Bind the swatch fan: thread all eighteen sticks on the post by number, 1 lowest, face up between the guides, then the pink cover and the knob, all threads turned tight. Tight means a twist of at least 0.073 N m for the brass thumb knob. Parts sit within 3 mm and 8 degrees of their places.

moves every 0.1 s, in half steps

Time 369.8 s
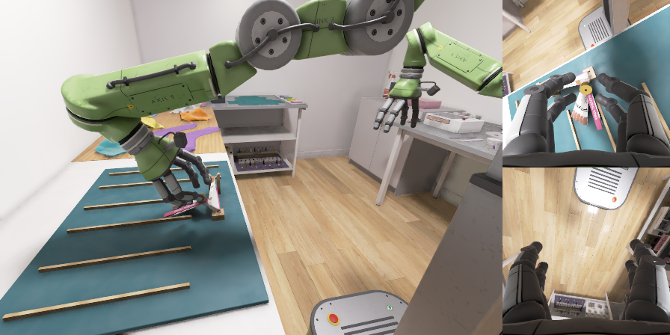C526 R622553438500600500411500454126t518426647i518574647m482574647r482426647e667516380 L468572358558579520484535408032t519524647i518476647m482476646r482523647e504495355

hold
hold
hold
hold
L504498498
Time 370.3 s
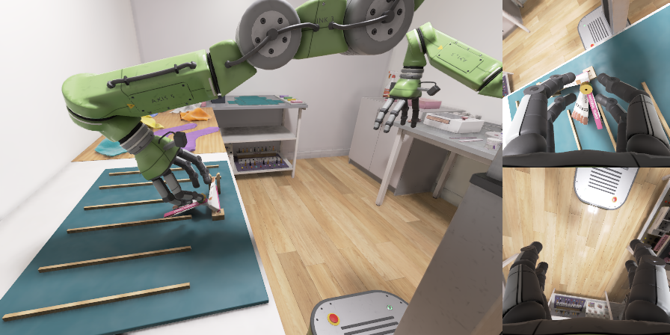C526 R622553438500600500411500454126t518426647i518574647m482574647r482426647e667516380 L468572359557580520483535408032t519524647i518476647m482476646r482523647e504495355

L504496498
hold
hold
hold
L508504501
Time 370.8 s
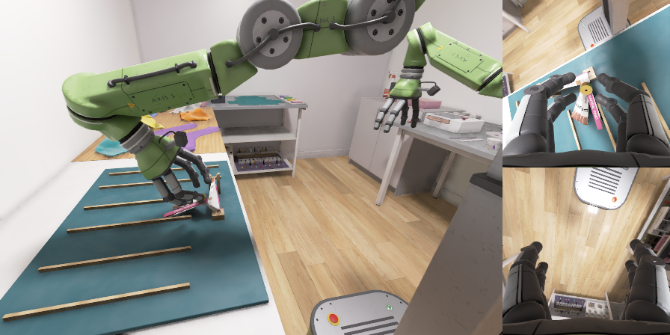C526 R623553438500600500411500454126t518426647i518574647m482574647r482426647e667516380 L468572359557580520483535408032t519524647i518476647m482476646r482523647e504495355

L514508501
L516510500
L516510500
L514508501
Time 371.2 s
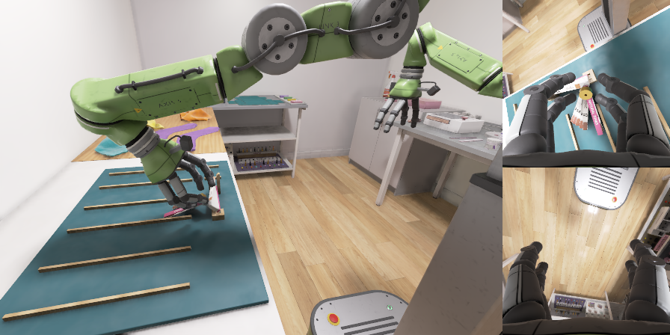C526 R623553438500600500411500454126t518426647i518574647m482574647r482426647e667516380 L471574359557580520483535408032t519524647i518476647m482476646r482523647e507497355

L512508501
L508506501
L510506501
hold
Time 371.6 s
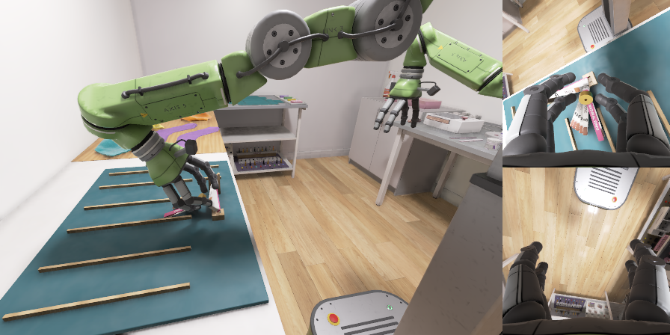C526 R623553438500600500411500454126t518426647i518574647m482574647r482426647e667516380 L472576359557580520483535408032t519524647i518476647m482476646r482523647e509499356

L504500500
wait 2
Lt500497500i500504500m500503500r500497500
Lt500495500i500506500m500505500r500495500
Lt500495500
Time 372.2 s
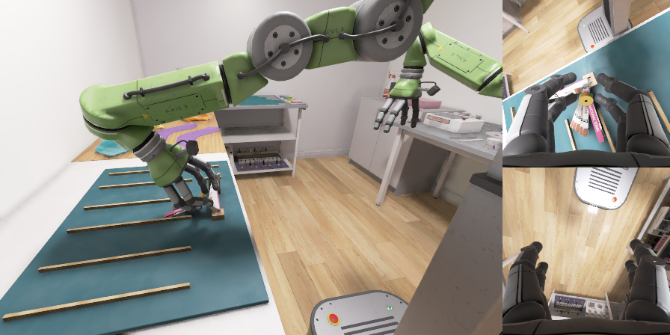C526 R623553438500600500411500454126t518426647i518574647m482574647r482426647e667516380 L473576359557580520483535408027t519522647i518479647m482478646r482521647e509499356

Lt500495500i500506500m500505500r500495500
Lt500495500i500506500m500505500r500495500
Lt500495500i500506500m500501500r500499500
Lt500495500i500506500m500499500
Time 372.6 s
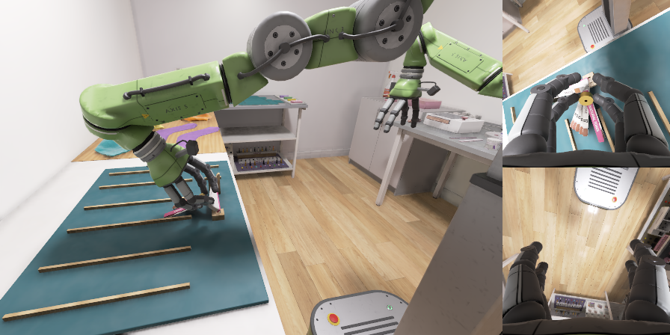C526 R623553438500600500411500454126t518426647i518574647m482574647r482426647e667516380 L473576359557580520483535408014t519516647i518485647m482481647r482519647e509499356

Lt500495500i500506499r500500499
Lt500495500i500506500
Lt500495500i500506500m500501500
Lt500495500i500505500
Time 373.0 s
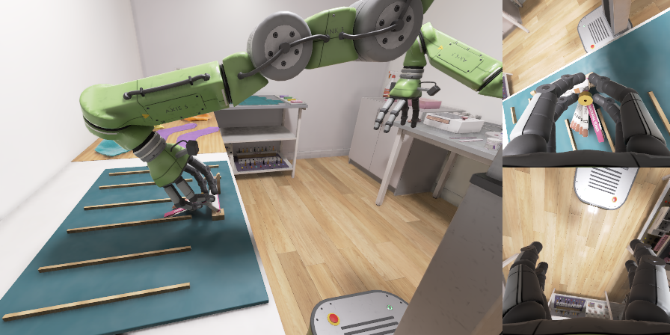C526 R623553438500600500411500454126t518426647i518574647m482574647r482426647e667516380 L473576359557580520483535408002t519510647i518492647m482480647r482519646e509499356

Lt500495500i500504499
Lt500498499i500504498m500504498r500497499
Lt500494497i500511495m500512496r500490497
Lt500498498i500506497m500506498r500495499
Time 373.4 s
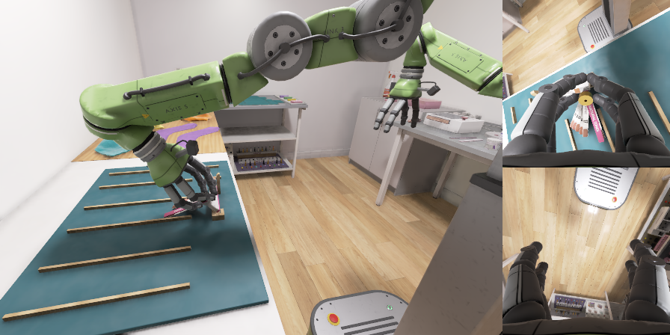C526 R623553438500600500411500454126t518426647i518574647m482574647r482426647e667516380 L473576359557580520483535408000t519507647i518494647m482481646r482518646e509499356

Li500505498
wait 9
Lt500498499i500504498
hold
hold
hold
hold
hold
hold
Lt500498499
hold
hold
hold
hold
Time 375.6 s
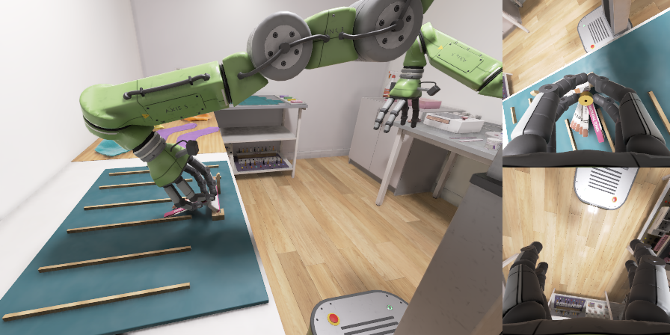C526 R623553438500600500411500454126t518426647i518574647m482574647r482426647e667516380 L473576359557580520483535408000t519508646i518495646m482482646r482518646e509499356

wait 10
Li500503499
hold
hold
Li500503498
hold
hold
hold
hold
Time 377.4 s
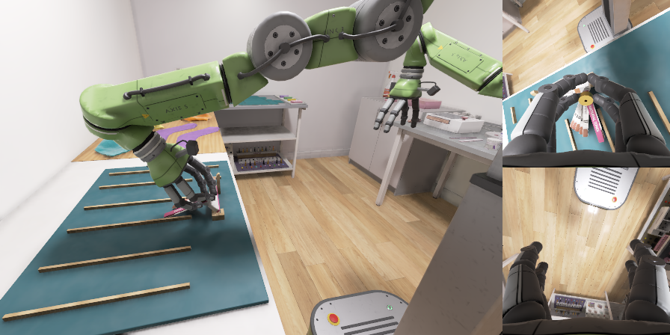C526 R623553438500600500411500454126t518426647i518574647m482574647r482426647e667516380 L473576359557580520483535408000t519508646i518495646m482482646r482518646e509499356

hold
hold
hold
hold
hold
Li500504499
hold
hold
Lt500497499i500504498
hold
hold
Lt500498499
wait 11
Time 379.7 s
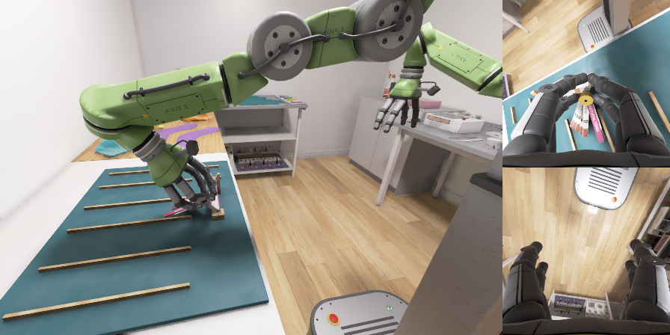C526 R623553438500600500411500454126t518426647i518574647m482574647r482426647e667516380 L473576359557580520483535408000t519508646i518495646m482482646r482518646e509499356

hold
hold
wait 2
L504498498500500502500
L506496501499500506500
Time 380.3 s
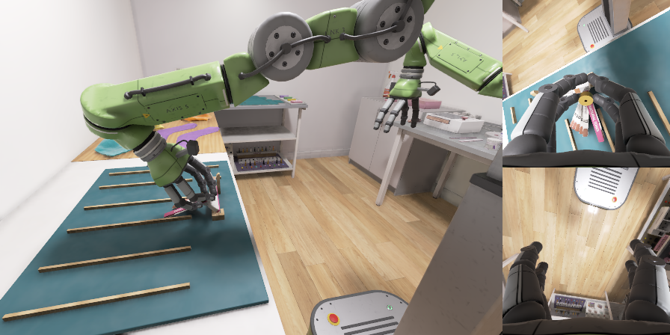C526 R622553438500600500411500454126t518426647i518574647m482574647r482426647e667516380 L473576359556580519483534408000t519508646i518495646m482482646r482518646e509500356

L510496501497500512500
L512494501494500517500
L516492504494502521500
L518492504496502522500
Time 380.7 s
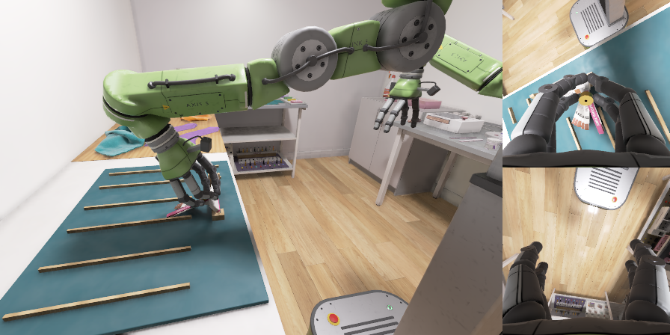C526 R623553438500600500411500454126t518426647i518574647m482574647r482426647e667516380 L475575360545588516478528406000t519508646i518495646m482482646r482518646e520504358

L516494504496500522500i500503499
L516496502494500523500
L516496502494502523500
L516496504494502521500
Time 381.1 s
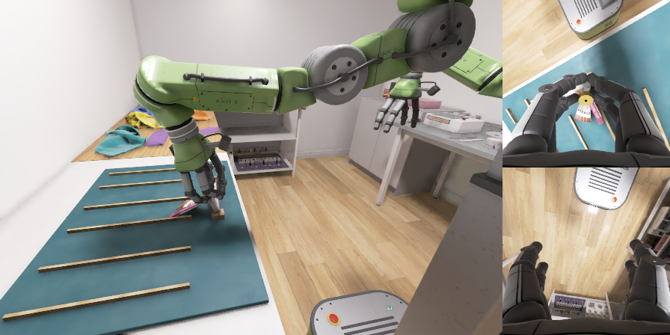C526 R623553438500600500411500454126t518426647i518574647m482574647r482426647e667516380 L477575361529595511473519406000t519508646i518495646m482482646r482518646e535509360

L518498504494500521500
L518498502494500523500
L518500504494500523500
L518500504494500521500
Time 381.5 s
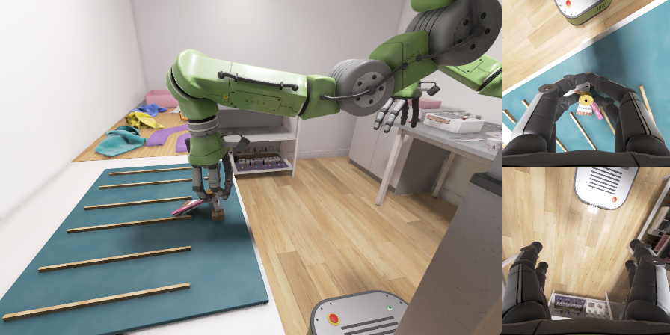C526 R623553438500600500411500454126t518426647i518574647m482574647r482426647e667516380 L480575361511599506471509405000t519508646i518495646m482482646r482519647e548515362

L518500502496500520500i500504498
L516500502496500518500
L512502501497500514500
L508502501497500510500
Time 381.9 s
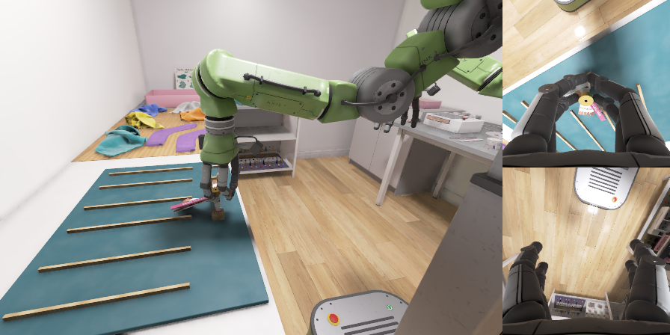C526 R623553438500600500411500454126t518426647i518574647m482574647r482426647e667516380 L483575362499600503470502405000t519508646i518495646m482482646r482518646e559518363

hold
hold
hold
hold
hold
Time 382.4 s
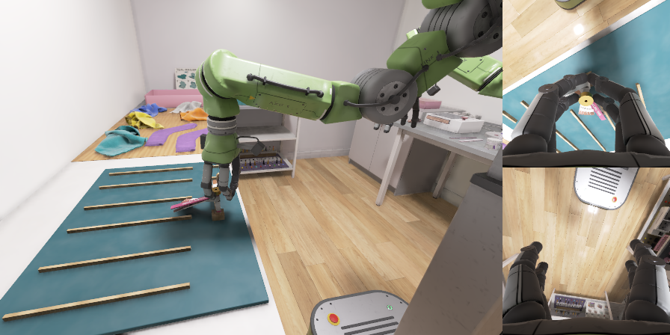C526 R623553438500600500411500454126t518426647i518574647m482574647r482426647e667516380 L483575362498600502470502405000t519508646i518495646m482482646r482518646e560518363

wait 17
Li500503499
hold
hold
hold
hold
hold
hold
hold
hold
hold
hold
hold
L502498500498502500500i500504498
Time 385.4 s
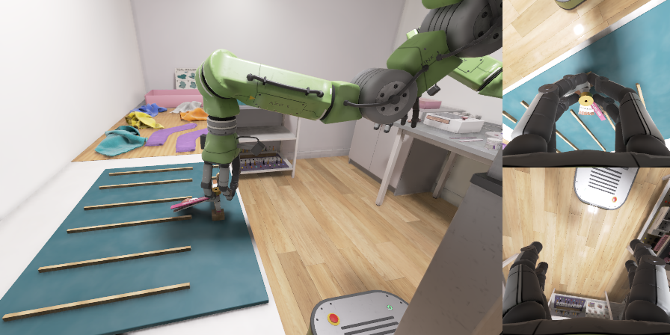C526 R623553438500600500411500454126t518426647i518574647m482574647r482426647e667516380 L483575362498600502470502405000t519508646i518495646m482482646r482518646e560518363

L500496502494502499500
L499492506490500499500
L501486510488500499500
L501482512484500500500
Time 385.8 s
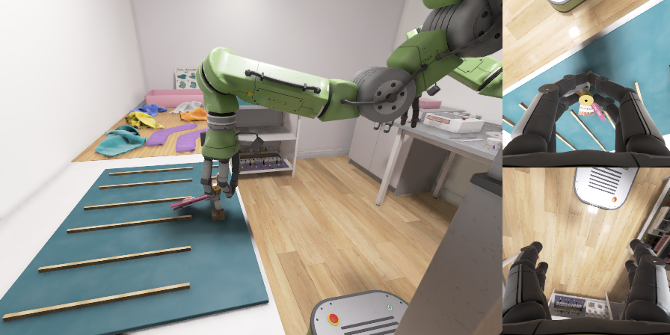C526 R623553438500600500411500454126t518426647i518574647m482574647r482426647e667516380 L483573363499600496470496405000t519508646i518495646m482482646r482519647e560518363

L503480512481500504500
L505480515479502504500
L504482517479502504500
L504484517481502506500
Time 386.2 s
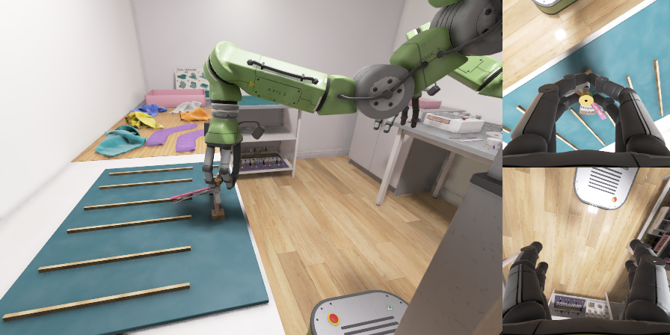C526 R623553438500600500411500454126t518426647i518574647m482574647r482426647e667516380 L483569366497598481469480407000t519508646i518495646m482482646r482519647e560517365

L504484517481502506500
L502484516481502506500
L502486516479504504500
L505486515480508502500
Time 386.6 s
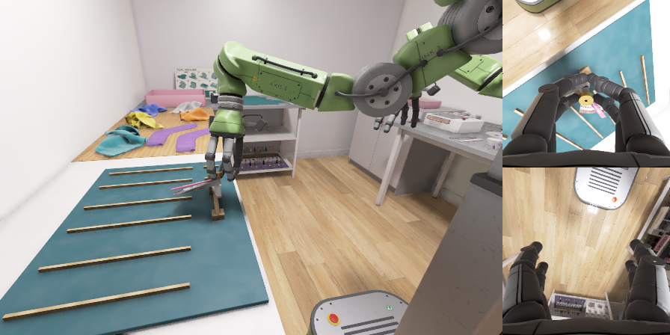C526 R623553438500600500411500454126t518426647i518574647m482574647r482426647e667516380 L483566369492594466468465412000t519508646i518495646m482482646r482519647e561516366

L505486515480512500500
L503488514482520498500
L501490512483524494500
L501490506487526491500
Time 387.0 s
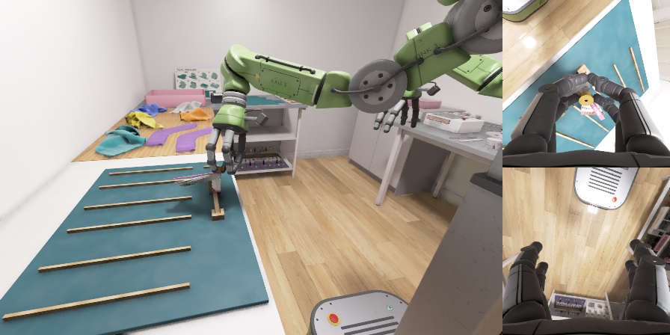C526 R623553438500600500411500454126t518426647i518574647m482574647r482426647e667516380 L483564372488588454456454423000t519508646i518495646m482482646r482519647e560514367

L500492502491526489500
L500496498495524487500
L500496498497524488500
L500498496497522488500
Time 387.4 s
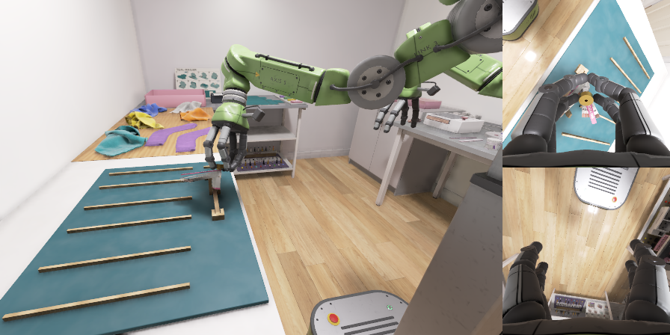C526 R623553438500600500411500454126t518426647i518574647m482574647r482426647e667516380 L483563372487587453439456435000t519508646i518495646m482482646r482519647e560513368

L498498496497522488500
L498496498499518490500
L500498498499510494500
L502498498500504496500i500503499
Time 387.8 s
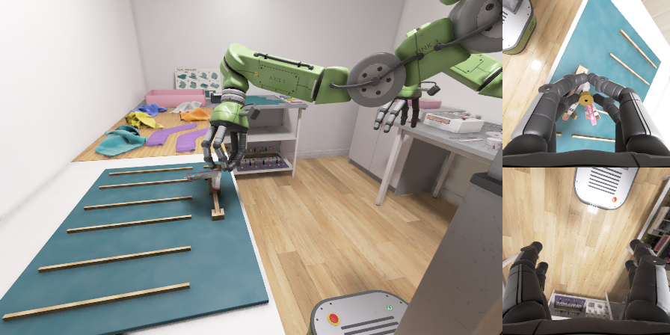C526 R623553438500600500411500454126t518426647i518574647m482574647r482426647e667516380 L482562372488587453428460444000t519508646i518495646m482482646r482519647e559512368

L502498498500502498500t500498499
hold
hold
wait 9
Li500504498
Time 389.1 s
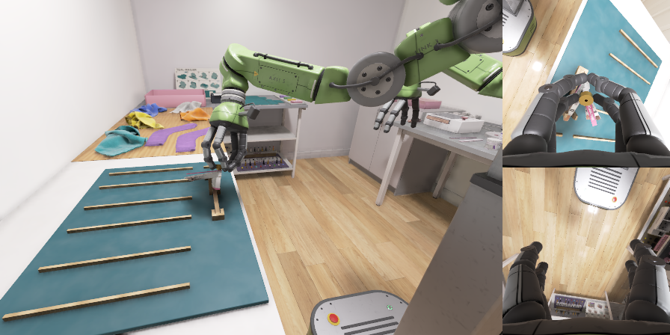C526 R623553438500600500411500454126t518426647i518574647m482574647r482426647e667516380 L482562371488587453427460444000t519508646i518495646m482482646r482519647e559512368

hold
Lt500497499
L502498500500502500500
L500498500500504498500
L500498498499510494500t500498499
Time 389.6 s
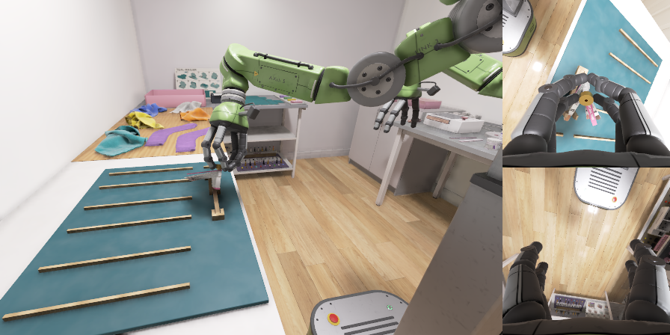C526 R623553438500600500411500454126t518426647i518574647m482574647r482426647e667516380 L482562372488587453426461446000t519508646i518495646m482482646r482519647e559511368

L500496498497516492500
L498496498495520489500
L498496500495522487500
L498496500497524488500
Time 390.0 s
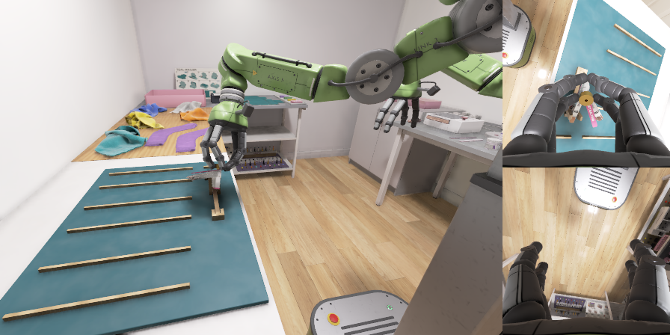C526 R623553438500600500411500454126t518426647i518574647m482574647r482426647e667516380 L482562371489587452416466458000t519508646i518495646m482482646r482519647e558510368

L498496500497524488500
L498496498495522485500
L498496500495522485500
L498496500495522487500
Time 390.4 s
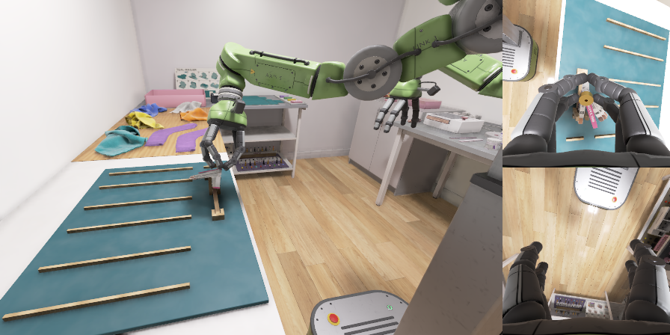C526 R623553438500600500411500454126t518426647i518574647m482574647r482426647e667516380 L481561371490587452407474474000t519508646i518495646m482482646r482519647e557509369

L498498500495522487500
L498498500497520490500
L500496500499514492500
L500498500498508496500
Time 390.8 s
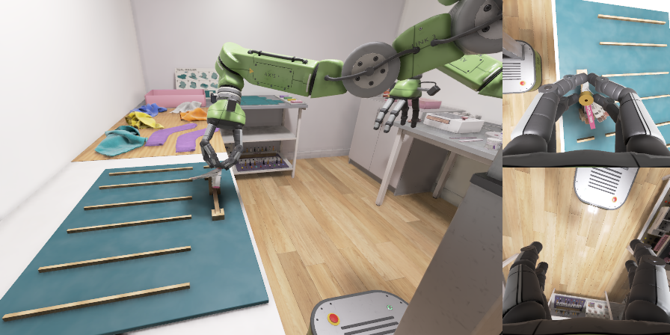C526 R623553438500600500411500454126t518426647i518574647m482574647r482426647e667516380 L480561372490587451402482488000t519508646i518495646m482482646r482519647e556507369

hold
hold
hold
hold
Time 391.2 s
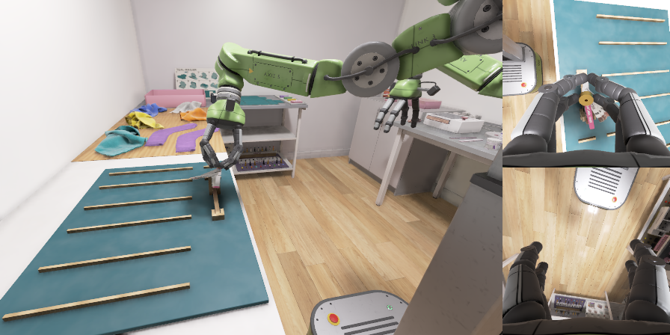C526 R623553438500600500411500454126t518426647i518574647m482574647r482426647e667516380 L480561372489586451402482490000t519508646i518495646m482482646r482519647e556507369

L502498498
hold
hold
hold
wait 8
